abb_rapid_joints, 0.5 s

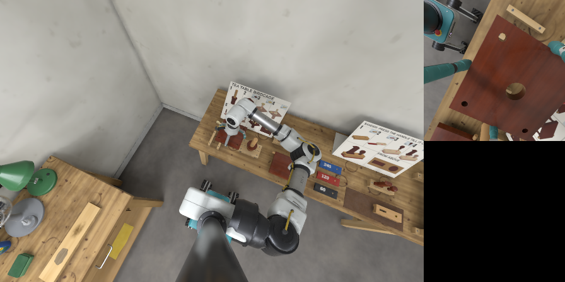R joints 72 17 -79 96 -107 96 -102, 434 69 1001, 0 1 -100, 100 -3 0, 145, tips 0 -45 199, 84 47 199, -84 47 199. Torso joints 483. Base. Camera 30 18 1983, 33 14 -93, 38 -93 0
MoveAbsJ [71.8,17.1,-79.1,96.2,-107.2,96.4,-101.7], vmax, fine, tool0;
g_MoveTo 145.2;
Set_thumb [0.0,-44.7,198.6];
Set_index [83.8,46.8,198.8];
Set_middle [-84.0,47.2,198.6];
Set_torso [483.4];
Set_base [0.0,0.0,0.0];

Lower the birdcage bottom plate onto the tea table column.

MoveAbsJ [73.8,35.4,-75.9,105.7,-101.8,97.7,-110.2], vmax, fine, tool0;
g_MoveTo 130.4;
Set_thumb [0.0,-21.2,194.8];
Set_index [42.9,29.0,206.8];
Set_middle [-41.0,28.2,206.7];
Set_base [0.0,0.1,0.0];
